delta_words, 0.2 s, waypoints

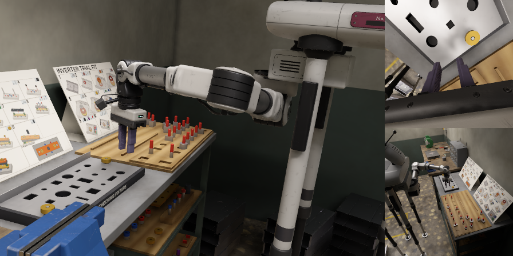R -164 346 1058, -1 100 0, -72 -1 69, 30. Camera 1294, 2 25 97, 100 -9 0

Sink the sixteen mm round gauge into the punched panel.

R right 18 away 52 cw 1
